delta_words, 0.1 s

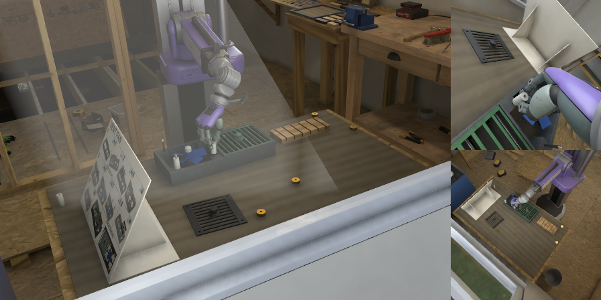R -98 761 1445, -1 100 -2, -70 -2 -71, 8, tips 15 35 121, 23 62 123, 6 54 122, -8 29 64, -17 31 56. Base. Camera 870, -3 48 88, 100 7 0

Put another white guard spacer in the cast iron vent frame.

R down 12 close 8t502507498i499492498m500500500r500500499l500500501
